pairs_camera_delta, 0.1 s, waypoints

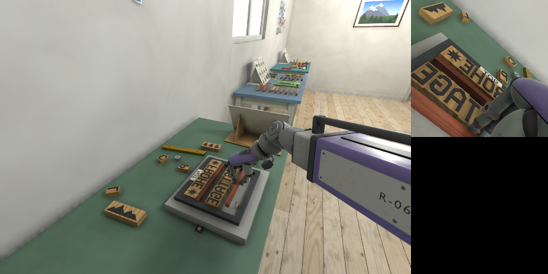R 110 153 678, 0 88 48, -89 -22 40, 7, tips 14 32 122, 23 53 121, 5 54 123, -8 29 64, -17 31 56. Base. Camera 536, -1 -88 -48

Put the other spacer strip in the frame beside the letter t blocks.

position x=+0 y=+8 z=+3 rotation rx=+1.2 ry=+2.8 rz=-3.1 grip=-7 thumb thumb_x=+2 thumb_y=+18 thumb_z=-7 index index_x=-2 index_y=-9 index_z=-3 middle middle_x=+0 middle_y=-7 middle_z=-4 ring ring_x=+0 ring_y=+0 ring_z=-2 little little_x=+0 little_y=-1 little_z=+2 | base forward=+0 left=+0 turn_left=+0.0
